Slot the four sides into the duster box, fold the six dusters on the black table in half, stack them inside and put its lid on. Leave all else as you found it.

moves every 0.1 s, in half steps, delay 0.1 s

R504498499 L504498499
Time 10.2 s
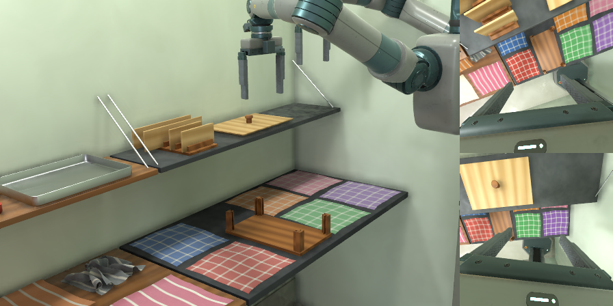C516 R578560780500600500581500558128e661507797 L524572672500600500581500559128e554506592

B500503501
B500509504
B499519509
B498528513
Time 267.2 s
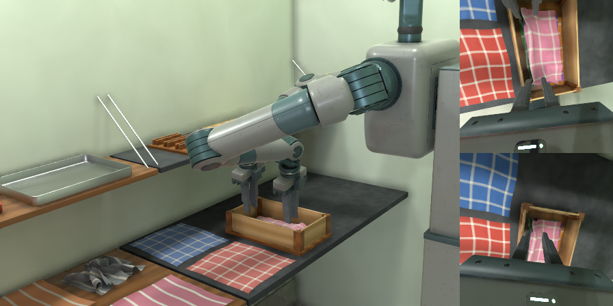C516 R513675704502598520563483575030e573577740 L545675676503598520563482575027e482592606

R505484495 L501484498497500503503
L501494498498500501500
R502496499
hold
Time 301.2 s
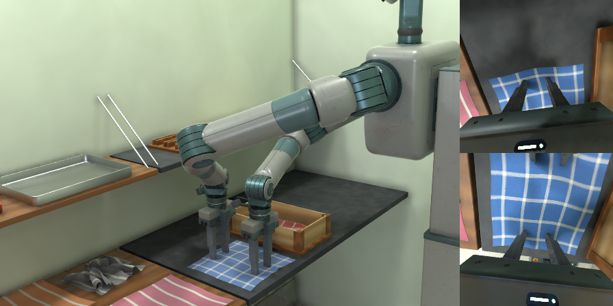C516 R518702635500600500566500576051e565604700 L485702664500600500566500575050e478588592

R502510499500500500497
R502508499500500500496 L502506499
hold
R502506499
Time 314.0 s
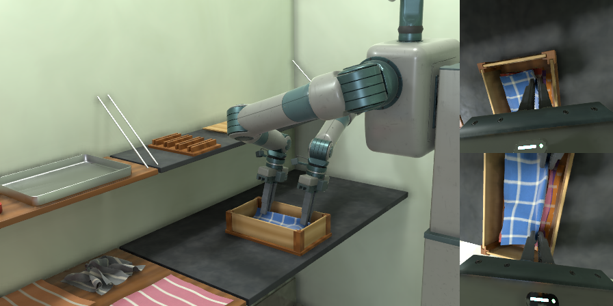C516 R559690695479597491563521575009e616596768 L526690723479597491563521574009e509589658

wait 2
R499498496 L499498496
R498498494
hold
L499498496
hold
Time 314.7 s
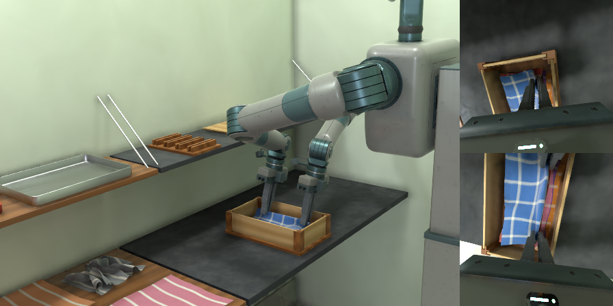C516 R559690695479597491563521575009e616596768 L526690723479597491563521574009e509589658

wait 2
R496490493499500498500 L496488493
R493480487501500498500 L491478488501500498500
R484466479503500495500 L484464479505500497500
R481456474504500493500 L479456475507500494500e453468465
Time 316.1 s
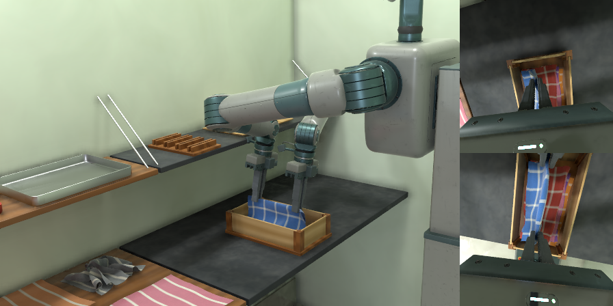C516 R550672685487599496564511576009e596585760 L517672712485599499565511576009e491576642

R477444469504500493500 L475444469505500495500
R478444471507500494500 L478444471505500495500e467464455
R478444471507500494500 L478442471505500495500
R478442473507500494500 L478442473507500494500
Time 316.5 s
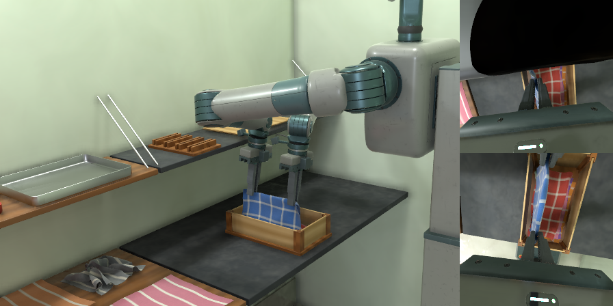C516 R546664680491600499565507576009e587579755 L513663708488599502565506576009e486571634

R480442472504500493500 L478442473507500494500
R480442472504500493500 L478444473
R478448471504500493500 L478448471505500497500
R475454467 L475454467503500497500
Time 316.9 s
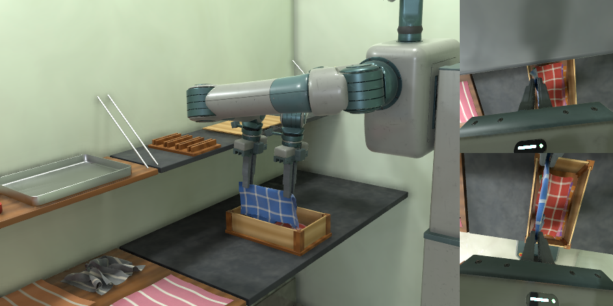C516 R542654675495600502565502576009e580573750 L509654703491599506565502576009e481566626

R471464462 L469464463503500497500
R467476459501500498500 L468476457
R464488456 L465488453e481488445
R464500456 L466500455e485496450
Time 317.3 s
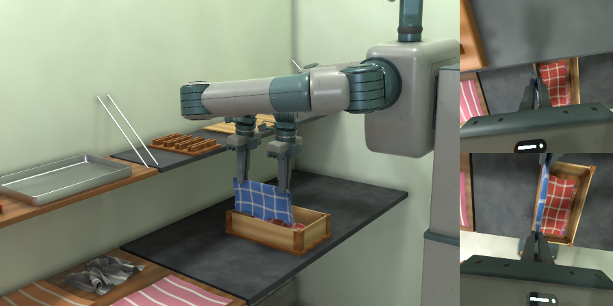C516 R537651670496600503565500576009e574570744 L504651697492599507565500576009e478563617

R468514459 L469514461e489504459
R474524465 L475524467e491510465
R483526475 L481526476
R490524484 L488522485
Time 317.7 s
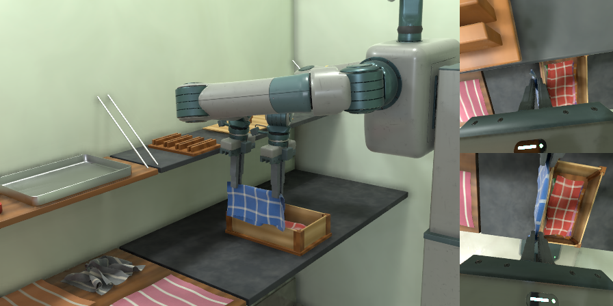C516 R532654664497600503565500576009e570572737 L500654692492599507565500576009e476564611

R496514491 L494512491
hold
L501502498
hold
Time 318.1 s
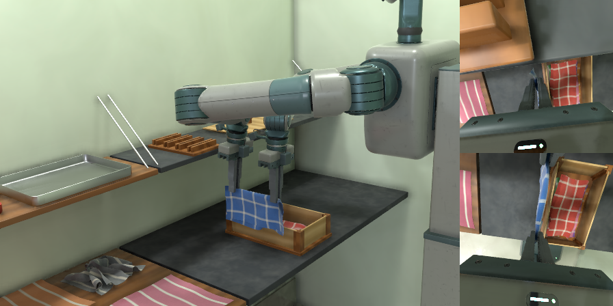C516 R532656663497600503565500576009e569574736 L498655691492599507565500576009e476565609

hold
hold
hold
hold
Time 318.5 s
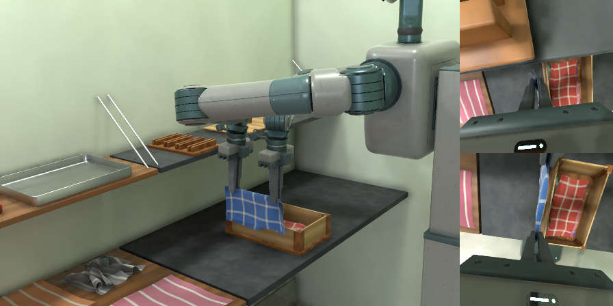C516 R531656663496600503565500576009e569574736 L498656691492599507565500576009e476565609

R504498501 L504498501
R505498503 L505498503
hold
hold
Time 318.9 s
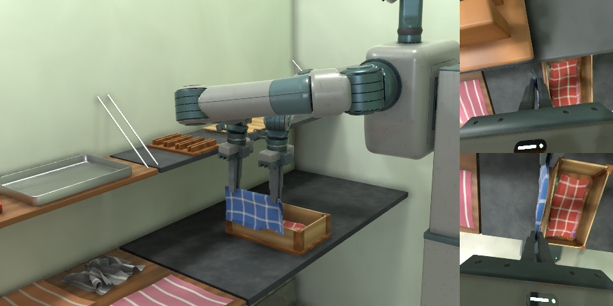C516 R532656663496600503565500576009e570574737 L499656691492599507565500576009e476565610

hold
hold
hold
hold
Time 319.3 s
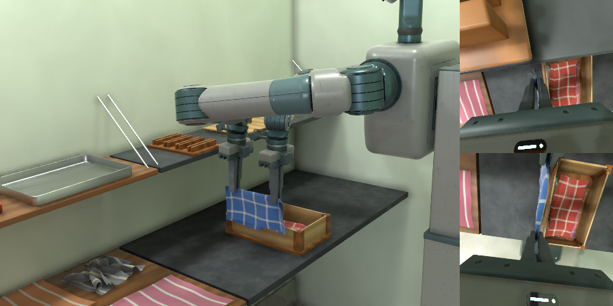C516 R532656663496600503565500576009e570574737 L499656691492599507565500576009e476565610

hold
hold
R504506501 L504506501
R504514501 L505514503
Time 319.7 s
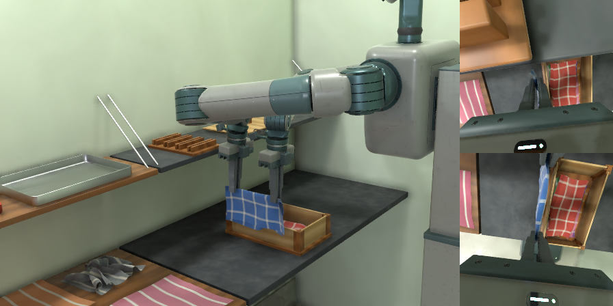C516 R532656663496600503565500576009e570574737 L499656691492599507565500576009e476565610

R507526502 L507526502500498500500
R507536504501500502500 L507536504
R510540508 L510540508
R513542509 L513540511
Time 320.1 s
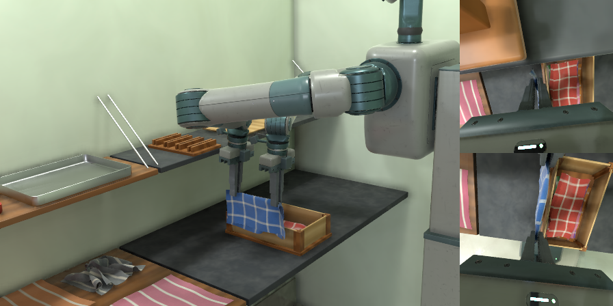C516 R532661664496600503565500576009e571577737 L499661692492599506564500577009e477568611

R516538514 L516538514
R520534520499500502500 L520534520499500502500
R523530525 L523530523
R526528526497500503500 L526528526497500503500
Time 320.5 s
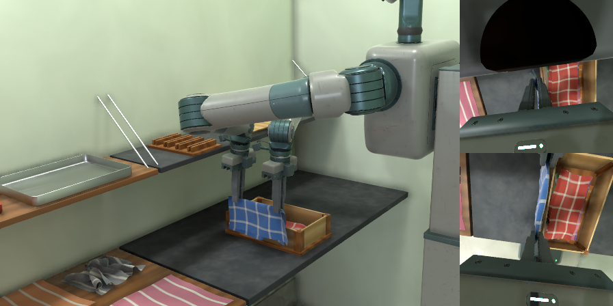C516 R535667666495600503565501576009e573581739 L502667694492599506564501577009e479573615

R528526528497500503500 L528526528497500503500
R528524530495500505500 L527522530497500505500e522514552
R528522530 L529520532497500505500
R529520532495500505500 L529518532497500505500
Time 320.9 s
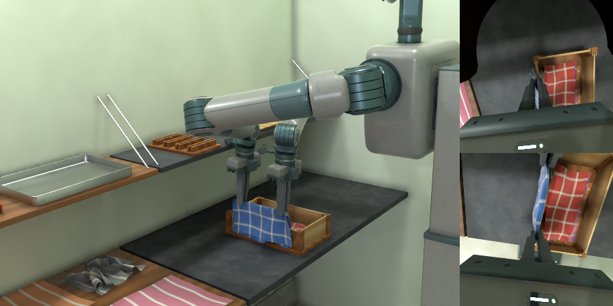C516 R538671671493600501565504576009e578583745 L506671699490599504564503577009e482575622

R531518531 L531518531495500503500
R531516533497500505500 L531516531495500503500
R531516531497500505500 L531516533495500505500
R531516531497500505500 L529516532
